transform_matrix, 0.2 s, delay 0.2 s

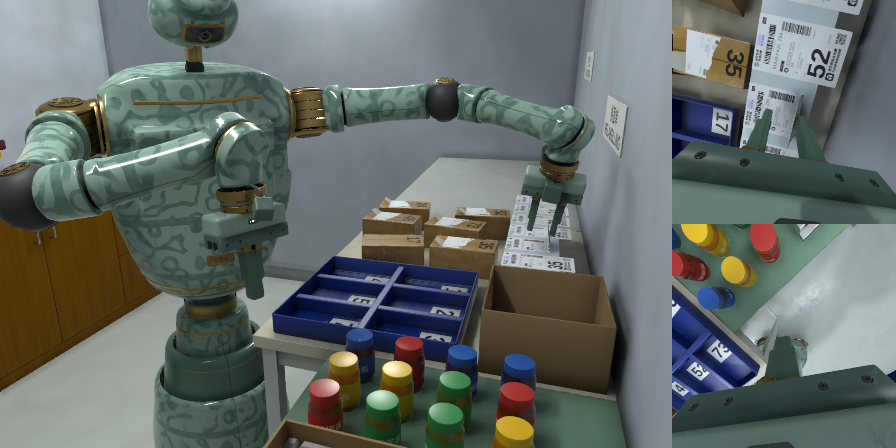R 510 -34 163, 9 3 -100, 26 -97 -1, 0. L 459 598 143, -24 7 -97, 74 66 -13, 33. Base. Camera 1186 -229 475, -86 42 -30, 44 90 -2
right matrix: 0.962 0.258 0.089 0.510 0.257 -0.966 0.030 -0.034 0.094 -0.006 -0.996 0.163; gripper: 0.000
left matrix: -0.634 0.735 -0.239 0.459 0.744 0.665 0.070 0.598 0.210 -0.134 -0.968 0.143; gripper: 0.033
base: 0.000 0.000 0.000

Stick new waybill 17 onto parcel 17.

right matrix: 0.962 0.258 0.088 0.511 0.257 -0.966 0.030 -0.034 0.093 -0.007 -0.996 0.162
left matrix: -0.633 0.740 -0.226 0.476 0.745 0.662 0.082 0.612 0.210 -0.117 -0.971 0.140; gripper: 0.011
